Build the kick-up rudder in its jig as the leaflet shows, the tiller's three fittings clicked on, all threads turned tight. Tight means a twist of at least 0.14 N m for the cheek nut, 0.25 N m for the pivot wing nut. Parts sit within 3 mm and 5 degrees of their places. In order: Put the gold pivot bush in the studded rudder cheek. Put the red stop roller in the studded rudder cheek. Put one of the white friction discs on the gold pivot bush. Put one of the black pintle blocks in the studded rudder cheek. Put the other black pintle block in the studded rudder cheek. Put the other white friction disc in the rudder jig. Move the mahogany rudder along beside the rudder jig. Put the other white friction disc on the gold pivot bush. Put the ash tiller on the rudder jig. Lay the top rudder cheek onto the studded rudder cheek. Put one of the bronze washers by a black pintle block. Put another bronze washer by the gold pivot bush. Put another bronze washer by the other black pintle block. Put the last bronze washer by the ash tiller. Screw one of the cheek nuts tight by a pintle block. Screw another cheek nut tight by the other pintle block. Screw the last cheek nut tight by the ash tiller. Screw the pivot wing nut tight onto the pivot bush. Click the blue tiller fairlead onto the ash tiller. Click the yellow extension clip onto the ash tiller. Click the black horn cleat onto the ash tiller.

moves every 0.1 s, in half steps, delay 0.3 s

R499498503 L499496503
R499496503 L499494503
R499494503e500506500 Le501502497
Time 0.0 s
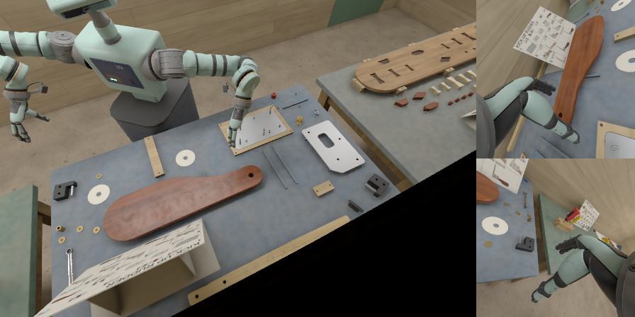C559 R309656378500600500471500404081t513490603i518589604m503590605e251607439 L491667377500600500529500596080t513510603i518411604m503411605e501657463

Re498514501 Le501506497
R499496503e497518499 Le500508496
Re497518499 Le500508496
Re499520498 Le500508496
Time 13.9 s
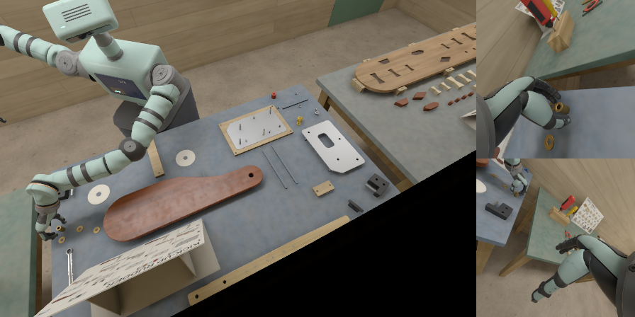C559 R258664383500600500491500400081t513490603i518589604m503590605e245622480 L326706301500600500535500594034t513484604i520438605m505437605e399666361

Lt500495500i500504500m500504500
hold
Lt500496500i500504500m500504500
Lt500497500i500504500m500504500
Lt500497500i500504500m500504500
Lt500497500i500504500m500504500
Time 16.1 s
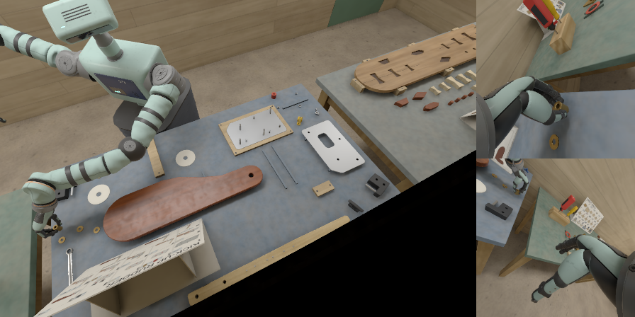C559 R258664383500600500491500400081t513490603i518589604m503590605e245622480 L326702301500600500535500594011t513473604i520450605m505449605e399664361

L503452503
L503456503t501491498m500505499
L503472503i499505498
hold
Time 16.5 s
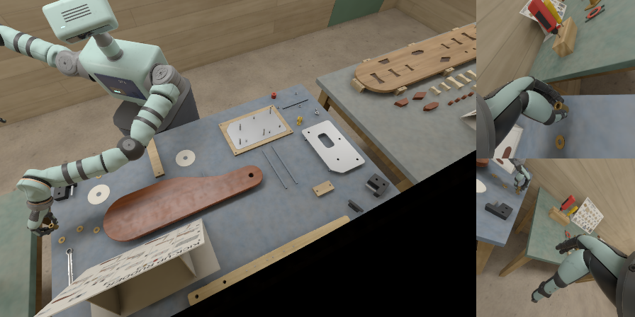C559 R258664383500600500491500400081t513490603i518589604m503590605e245622480 L326694301500600500536500593011t513473604i520450605m505449605e399661360

Lt502491497m499505498
Lt502490497
hold
B498499506
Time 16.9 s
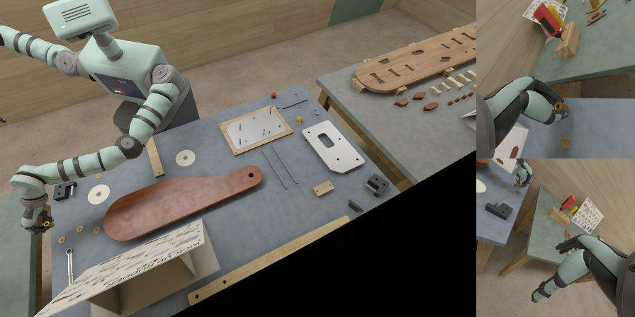C559 R258664383500600500491500400081t513490603i518589604m503590605e245622480 L326692301500600500535500593011t513473605i520450605m506449605e399659360

B495497517
B491494529
B487492540
B484490549
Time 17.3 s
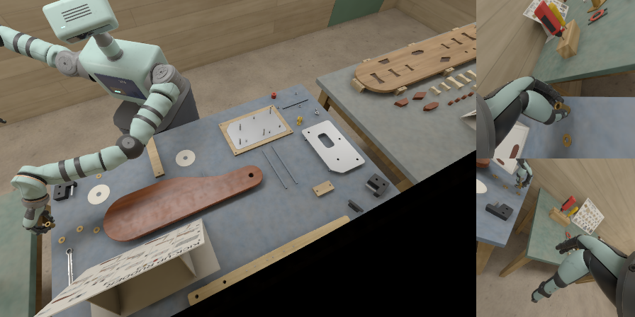C559 R260664381500600500493500400081t513490603i518589604m503590605e245622478 L329692300500600500533500594011t513473604i520450605m505450605e401659362

B482488558
Lt500493498i499504499m500503498 B480487565
B478486571
B476485575
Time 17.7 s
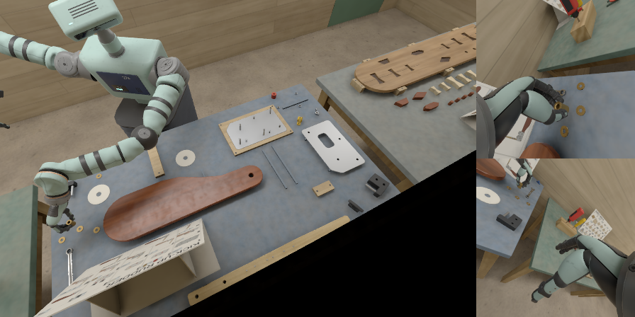C559 R272664373500600500508500400081t513490603i518589604m503590605e242622466 L352692303500600500519500598011t513473604i520450605m505450605e414659374

B476484576
B477484575
B478485572
B479486568
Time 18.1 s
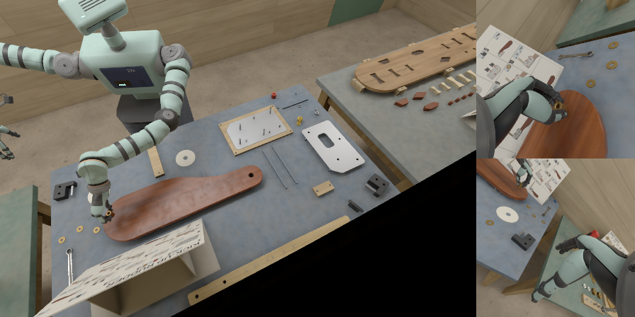C559 R292664363500600500530500405081t513490603i518589604m503590605e242622447 L386692313500600500496500600011t513473604i520450605m505449605e430659396

L503498501 B480488562
B483490554
B486491545
B489493535
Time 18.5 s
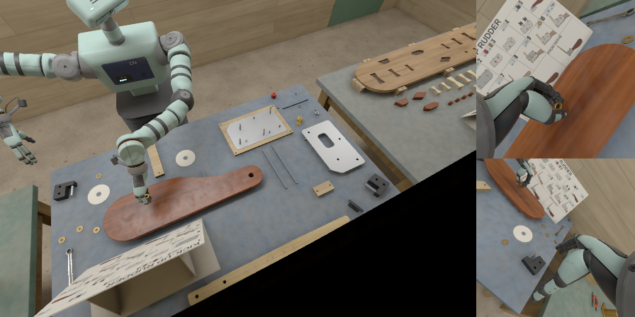C559 R312664358500600500549500413081t513490603i518589604m503590605e246622429 L415692329500600500475500597011t513473604i520450605m505449605e440659420

B493495523
B497498510
hold
hold
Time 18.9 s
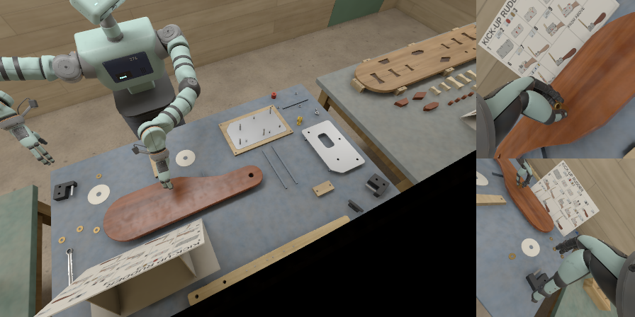C559 R323664358500600500559500419081t513490603i518589604m503590605e250622421 L429692341500600500464500593011t513473604i520450605m505449605e443659433

hold
hold
hold
hold
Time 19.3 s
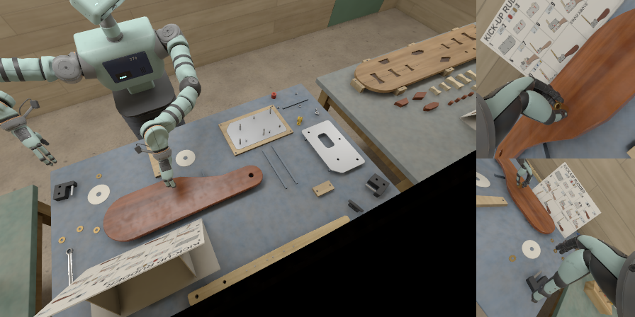C559 R324664357500600500559500419081t513490603i518589604m503590605e250622421 L429692340500600500464500593011t513473604i520450605m505449605e444659433

hold
L515478518
L529460535
L548466557500498500500
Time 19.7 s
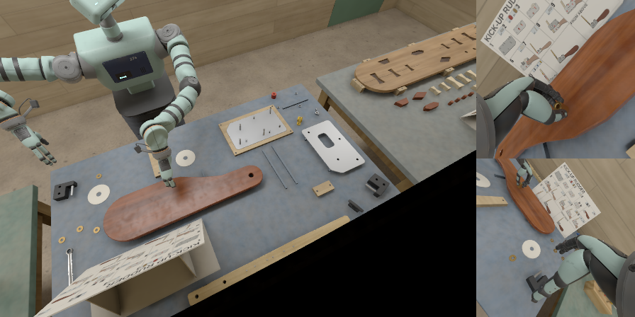C559 R323664358500600500559500419081t513490603i518589604m503590605e250622421 L429692340500600500464500593011t513473604i520450605m505449605e444659433

L565482576t501492498i499505498
L573492583t501491497i499506498m500504499
L575498582503498501500t501490497
L573498583
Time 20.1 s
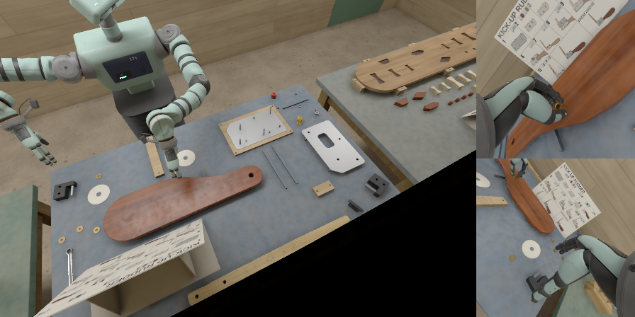C559 R324664358501600500559500419081t513490603i518589604m503590605e250622421 L441686354501600499463501593011t513473604i520450605m505449605e458662441

L573496583503498501500
L573498583
L573498583503498501500
L575498582
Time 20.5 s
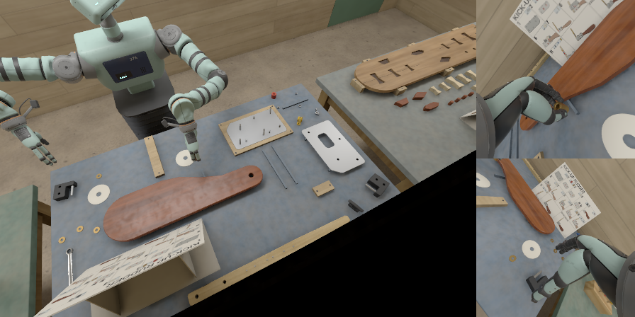C559 R324664358501600500559500419081t513490603i518589604m503590605e250622421 L455686369500600499462501593010t513473604i520450605m505449605e475666456

L575498582503498501500
L573496583
L573496583502498499500
L573498583
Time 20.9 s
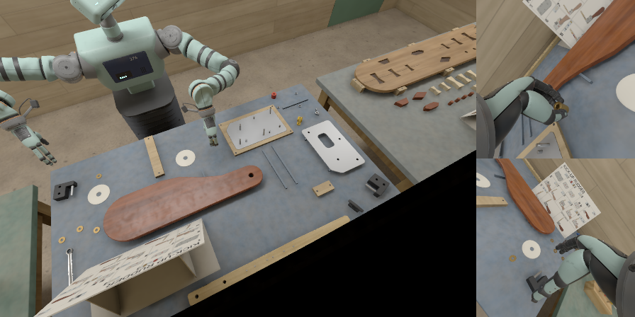C559 R324664358501600500559500419081t513490603i518589604m503590605e250622421 L471686387500600499461501592010t513473604i520450605m505449605e487666475

L572498581501498502500
L564500574501498502500
L554506561502498499500
L535516539
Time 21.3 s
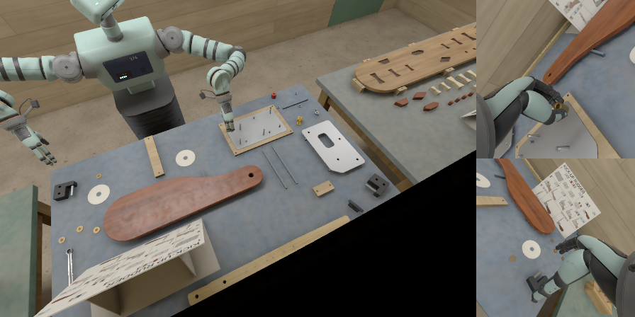C559 R324664358501600500559500419081t513490603i518589604m503590605e250622421 L488686407500600499460501591010t513473604i520450605m505449605e493662497

L516522521
L506514508t501492498
L502504504t501494498i498504498m501503498
hold
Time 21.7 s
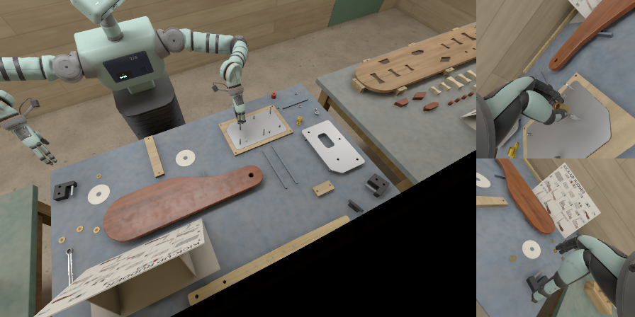C559 R324664358500600500559500419081t513490603i518589604m503590605e250622420 L495690414500600500459500591010t513473604i520450605m505449605e494661508

Li499504499
Lm500502499
hold
hold
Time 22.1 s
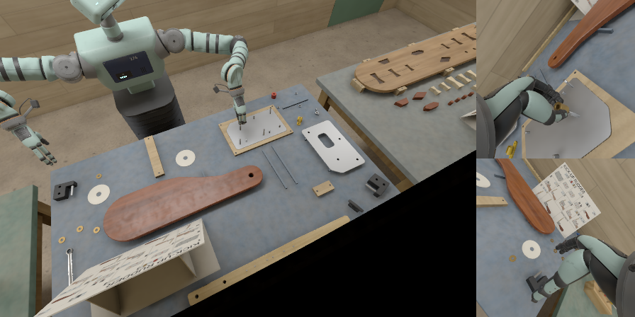C559 R324664358500600500559500419081t513490603i518589604m503590605e250622420 L495691414500600500459500591011t513474604i519450605m506450605e494661508

hold
Lt501492498m500503499
L496496502
hold
L498498501i499505498
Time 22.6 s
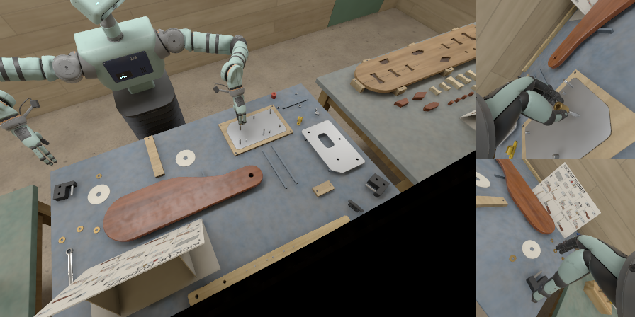C559 R324664358500600500559500419081t513490603i518589604m503590605e250622420 L495691414500600500459500591011t513474604i520450605m506449605e494661508

hold
hold
L497498503
L496498506
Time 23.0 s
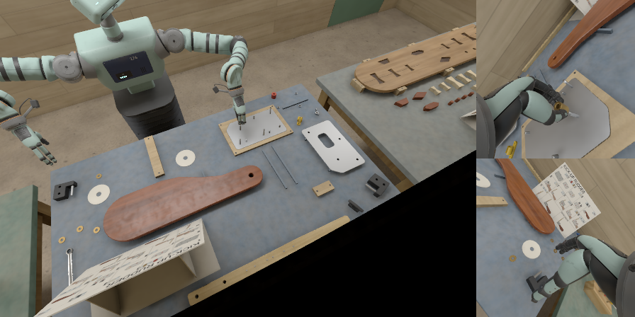C559 R324664358500600500559500419081t513490603i518589604m503590605e250622420 L495691414500600500459500591011t513473604i520450605m506449605e494661508

L498502505
L499506503
L499508503
L499510503
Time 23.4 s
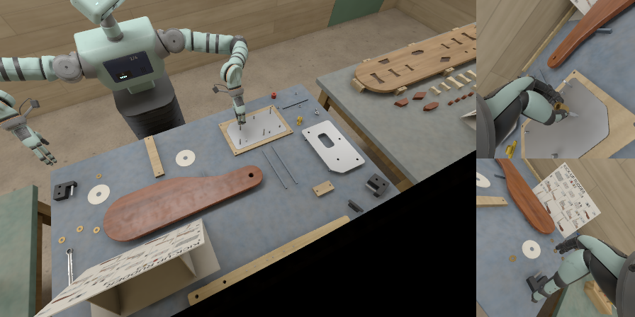C559 R324664358500600500559500419081t513490603i518589604m503590605e250622420 L494691415500600500459500591011t513474604i520450605m506449605e494661509

L499516503
L498522501
L498522501
L499520503
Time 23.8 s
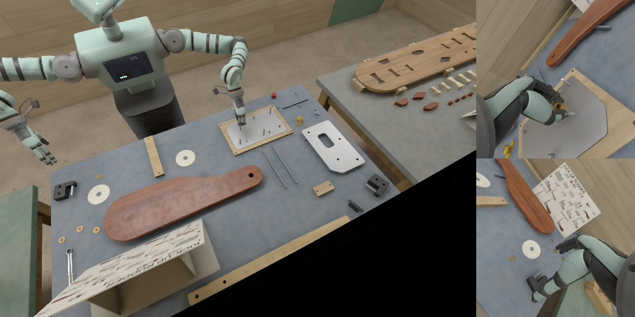C559 R324664358500600500559500419081t513490603i518589604m503590605e250622420 L495695415500600500459500591011t513473604i520450605m506449605e493663509

L498520501t502490498m499504499
L498518501t502490497i499505498m499505498
L498516501
L499514503
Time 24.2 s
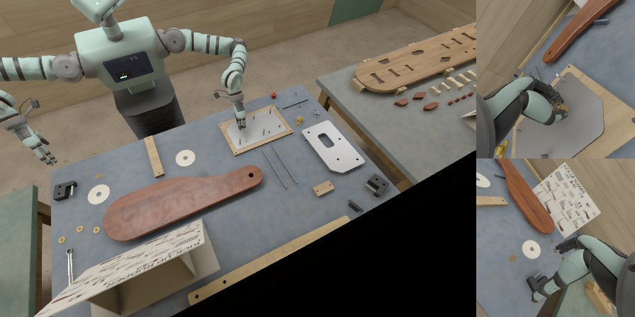C559 R324664358500600500559500419081t513490603i518589604m503590605e250622420 L495700415500600500459500591011t513473604i520450605m506449605e493666510

L499506503t502490497
hold
hold
Lt501495498i499503499m500502499
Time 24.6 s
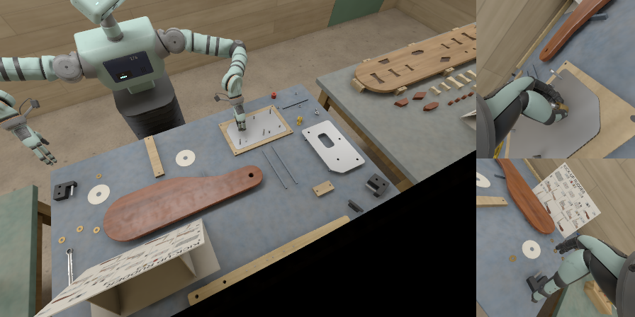C559 R324664358500600500559500419081t513490603i518589604m503590605e250622420 L495703415500600500459500591010t513473604i520450605m505450605e492668510

Lt499500500i500500501m500501500
Lt500501500i500499500m500499500
Lt500501500i500498500m500498500
Lt500502500i500498499m500497500
Lt500503500i500497500m500497500
Lt500506500i500493500m500493500
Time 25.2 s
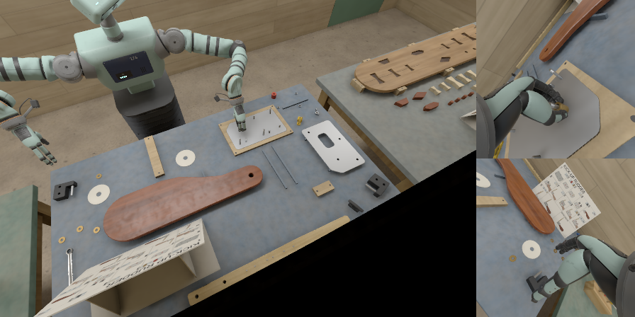C559 R324664358500600500559500419081t513490603i518589604m503590605e250622420 L495703415500600500459500591013t513475604i520449605m505449605e492668510

Lt500505500
Li500495500
hold
L498492501
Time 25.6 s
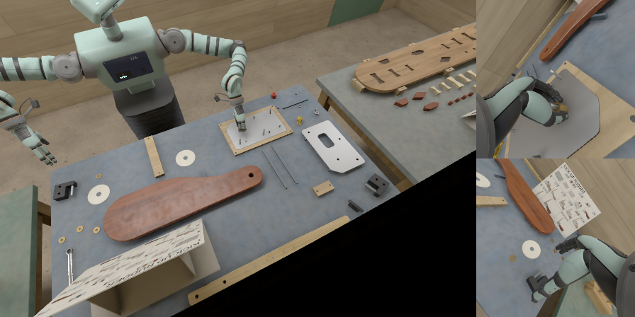C559 R324664358500600500559500419081t513490603i518589604m503590605e250622420 L495703415500600500459500591022t513479604i520444605m505443605e492668510

L498480501
L499468503
L499458503
L499450503
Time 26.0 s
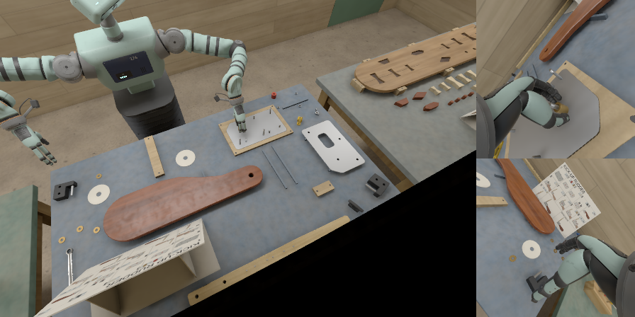C559 R324664358500600500559500419081t513490603i518589604m503590605e250622420 L494702414500600500459500591027t513481604i520441605m505440605e493667510

L499446503
L498456501
L501478502
L501492502
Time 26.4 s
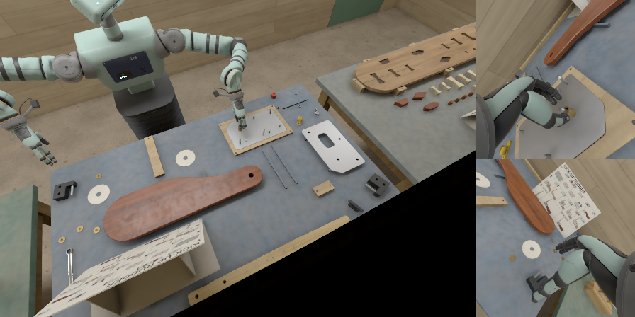C559 R324664358500600500559500419081t513490603i518589604m503590605e250622420 L494693415500600500459500591028t513481604i520441605m505440605e494661509

L499496503
hold
hold
L514496522500496500500t500503500i500496500m501497500
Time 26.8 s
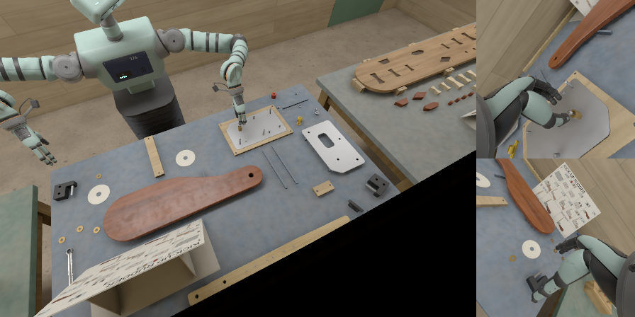C559 R324664358500600500559500419081t513490603i518589604m503590605e250622420 L494689415500600500459500591028t513481604i520441605m505440605e494659509

L534496546500494500500t500507500i500492500m501493500
L547496564500492500500e495474562
L556496575500492500500e490466570
L561496580500490500500e486458575
L558496579500490500500e484468567
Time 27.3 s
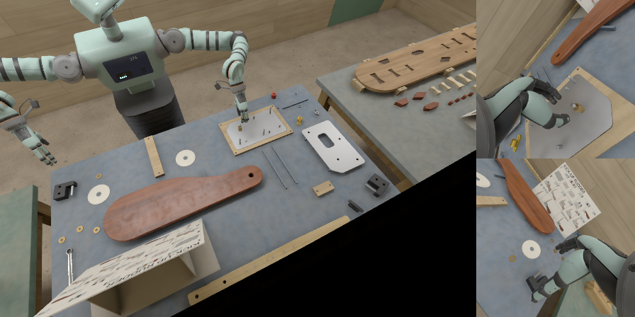C559 R324664358500600500559500419081t513490603i518589604m503590605e250622421 L500689421500600500456500590036t513485604i520436605m506436605e493655518

L557494577502490499500e483496558
L558494579502490499500e484520551
L560496583502490499500
L561498582502490499500
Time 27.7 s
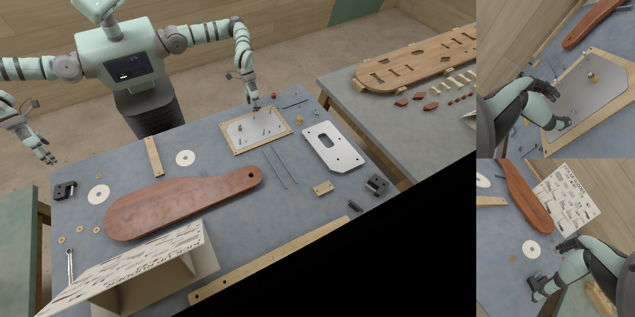C559 R324664358500600500559500419081t513490603i518589604m503590605e250622420 L514688440500600499449501586042t513488604i520433605m506433605e489650534

L561496580500490500500
L558498579503490501500
L556508575503490501500
L551520569502490499500
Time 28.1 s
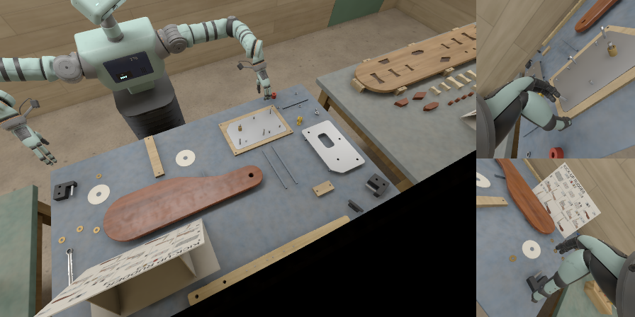C559 R324664358500600500559500419081t513490603i518589604m503590605e250623420 L526688456500600499444501583042t513488604i520433605m506433605e485658544

L532532547502492499500
L514538522502494499500
L506524508
L500508504
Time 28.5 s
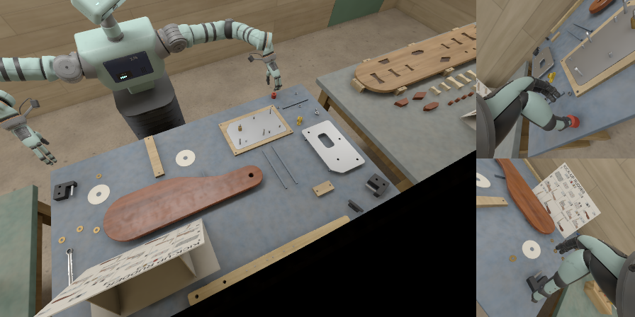C559 R324664358500600500559500419081t513490603i518589604m503590605e250623420 L538691471499600499438500579042t513488604i520433605m506433605e482663548

hold
hold
L498496501
hold
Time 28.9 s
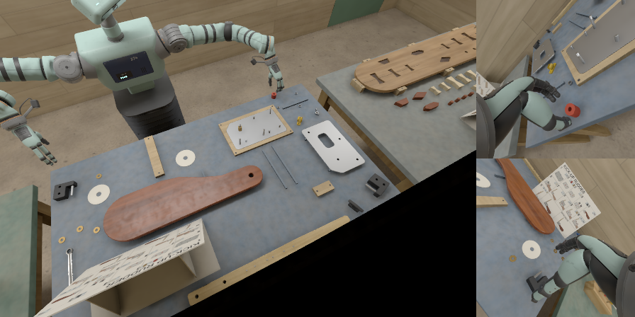C559 R324664358500600500559500419081t513490603i518589604m503590605e250623420 L539696473500600500437500577042t513488604i520433605m506433605e481665549

hold
L500510496
L502522490
L501526493
L498526496497500499500
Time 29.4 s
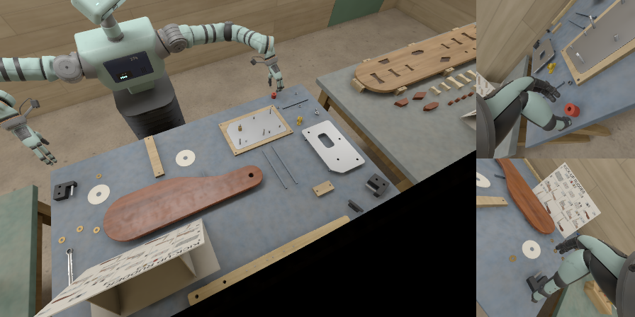C559 R324664358500600500559500419081t513490603i518589604m503590605e250623420 L539697472500600500437500577042t513488604i520433605m506433605e481666548

L498522501
L498516501
L498512501
L498512501
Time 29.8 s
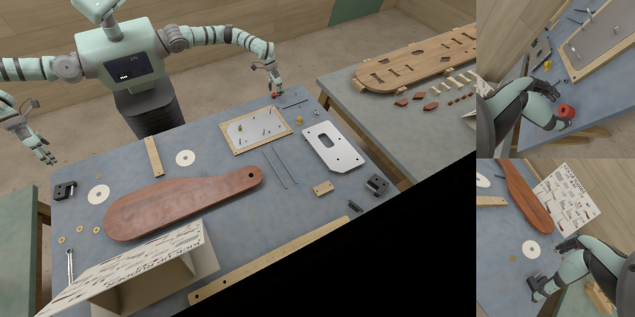C559 R324664358500600500559500419081t513490603i518589604m503590605e250623420 L540703471500600499437500577042t513488604i520433605m506433605e481669547

hold
hold
hold
Lt500495500i500505500m500505500
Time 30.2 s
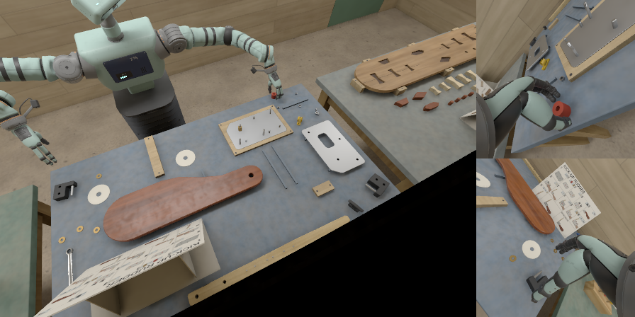C559 R324664358500600500559500419081t513490603i518589604m503590605e250623420 L540706471500600499437501577042t513488604i520433605m506433605e480670547

hold
Lt500495500
Lt500496500i500504500m500505500
Lt500496500i500504500m500505500
hold
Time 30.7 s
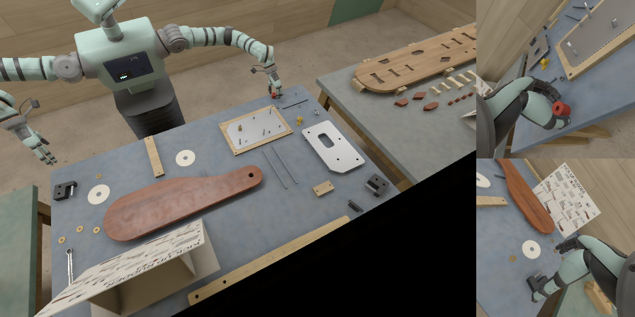C559 R324664358500600500559500419081t513490603i518589604m503590605e250623420 L540706471500600499437501577033t513483604i520438605m506438605e480670547

Lt500496500i500504500m500505500
Lt500496500i500504500m500505500
Lt500496500
Lt500501500i500504500m500499500
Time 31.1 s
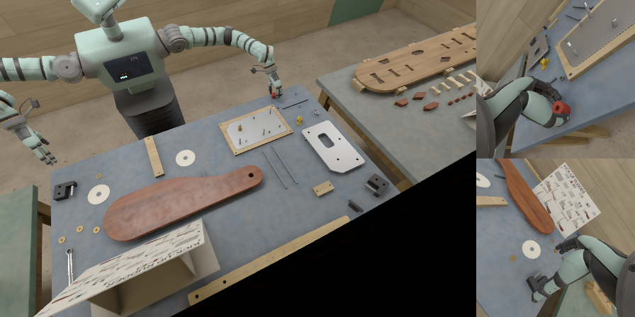C559 R324664358500600500559500419081t513490603i518589604m503590605e250623420 L540706471500600499437501577025t513480604i520442605m506443605e480670547

hold
Li500504501
Li500504501
Li500505500
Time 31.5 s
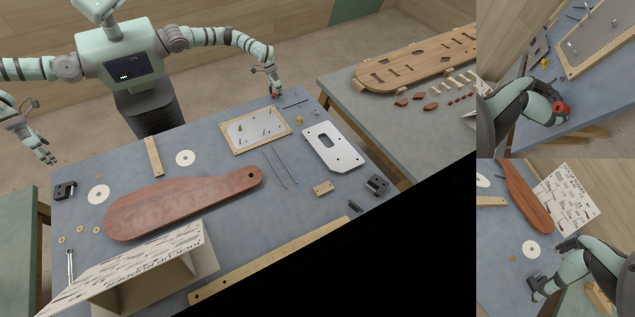C559 R324664358500600500559500419081t513490603i518589604m503590605e250623420 L540706471500600499437501577023t513480605i520446605m506443605e480670547

Lt500499500
Lt500494499m499503499
Lt500492499i499502499
hold
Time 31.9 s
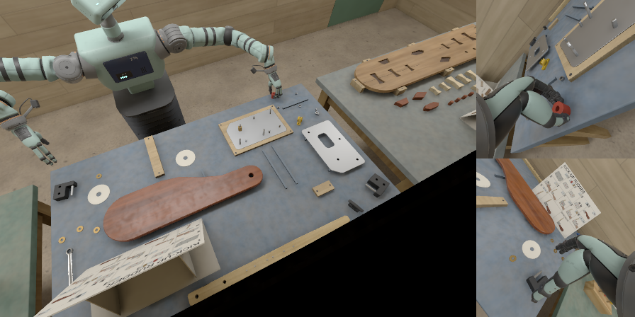C559 R324664358500600500559500419081t513490603i518589604m503590605e250623420 L540706471500600499437501577022t513481605i520449606m506443605e480670547

L499494503t501493499i499504499m500502500
L499486503m500503500
L498478501t501492498i499506498m500504499
L496474502
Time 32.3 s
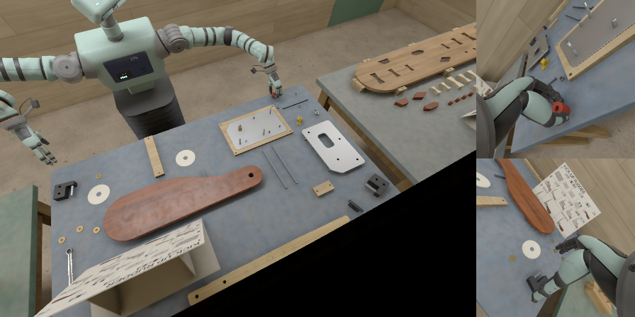C559 R324664358500600500559500419081t513490603i518589604m503590605e250623420 L540706471500600499437501577020t512479605i520449606m505444605e480670547

L496466502
L498454501i499504499
L492442493
L480434476
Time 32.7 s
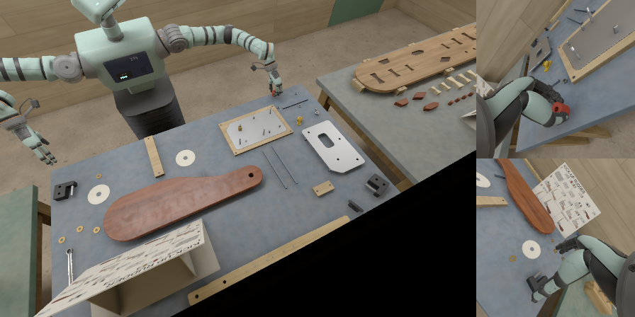C559 R324664358500600500559500419081t513490603i518589604m503590605e250623420 L539701471500600499437501577018t512478604i520450605m505445605e481667548

L467440456
L455460439e517464475
L446478430e518466468
L444488425t501491498m500504498
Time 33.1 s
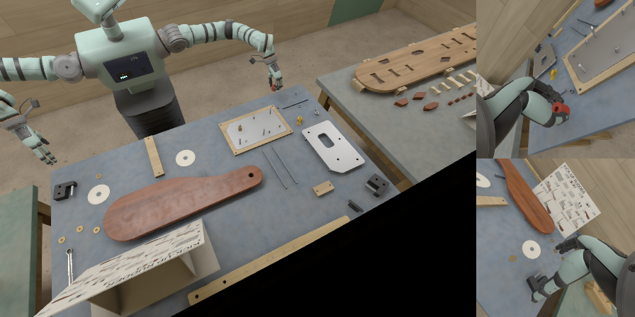C559 R324664358500600500559500419081t513490603i518589604m503590605e250623420 L536688465500600499437501577018t512478604i520450606m505445605e484659546

L443494423t502490498i499505498m500505498
L441498424t502489497
L443506427
L448516434e515480447
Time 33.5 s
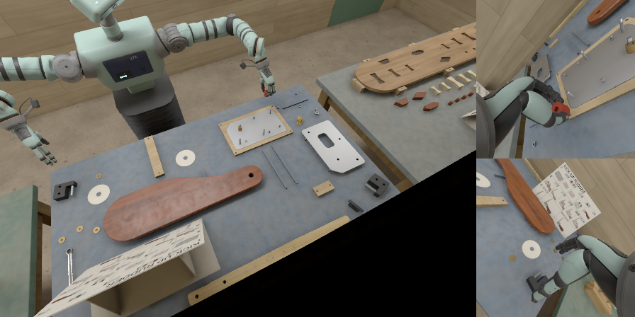C559 R324664358500600500559500419081t513490603i518589604m503590605e250622420 L524686449500600500437500577018t513478604i520450606m505445605e488649537

L461526448e518532452
L475536465
L485538482
L491532495t500492498
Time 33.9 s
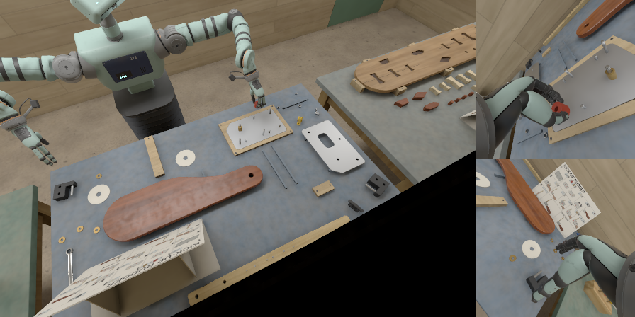C559 R324664358500600500559500419081t513490603i518589604m503590605e250623420 L513690434500600500436500577017t513478604i520450605m505445605e491644527

L496520502t500493499i500504499m500504499
hold
L499500503
hold
